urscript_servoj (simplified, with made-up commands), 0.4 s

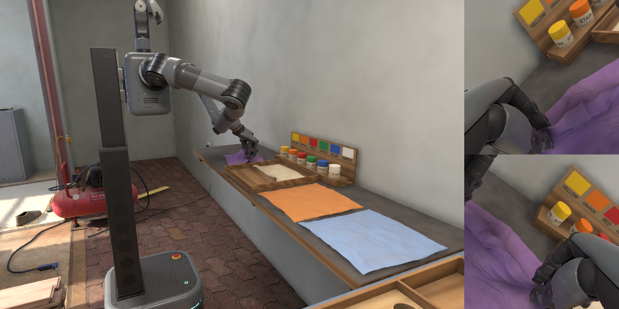R joints 59 50 -95 115 20 -74 109, 513 -76 851, -1 -1 -100, 99 -17 -1, 0, tips 17 40 124, 24 53 125, 6 51 126, -13 41 58. L joints 83 51 -121 104 19 -34 106, 575 87 851, 0 -1 -100, -96 28 -1, 0, tips 16 -37 124, 24 -53 126, 6 -51 125, -13 -42 57. Torso joints 709. Base. Camera -105 -1340 1218, 37 90 -25, 92 -39 -1
right: servoj([1.0333, 0.8640, -1.6593, 1.9989, 0.3541, -1.2852, 1.9017])
right: rq_move(255)
right: set_thumb([0.017, 0.040, 0.124])
right: set_index([0.024, 0.053, 0.125])
right: set_middle([0.006, 0.051, 0.126])
right: set_ring([-0.013, 0.041, 0.058])
left: servoj([1.4460, 0.8964, -2.1062, 1.8090, 0.3233, -0.5948, 1.8478])
left: rq_move(255)
left: set_thumb([0.016, -0.037, 0.124])
left: set_index([0.024, -0.053, 0.126])
left: set_middle([0.006, -0.051, 0.125])
left: set_ring([-0.013, -0.042, 0.057])
set_torso([0.709])
set_base([0.000, 0.000, 0.0000])

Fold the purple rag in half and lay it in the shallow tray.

right: servoj([1.0563, 0.8902, -1.6326, 2.0452, 0.3933, -1.3141, 1.8816])
right: set_thumb([0.020, 0.061, 0.116])
right: set_index([0.023, 0.044, 0.121])
right: set_middle([0.006, 0.039, 0.120])
right: set_ring([-0.013, 0.043, 0.056])
left: servoj([1.5011, 0.9279, -2.1159, 1.8608, 0.3707, -0.5962, 1.8171])
left: set_thumb([0.020, -0.061, 0.115])
left: set_index([0.023, -0.039, 0.120])
left: set_middle([0.006, -0.042, 0.120])
left: set_ring([-0.013, -0.043, 0.056])
set_torso([0.713])
set_base([0.000, 0.000, 0.0001])
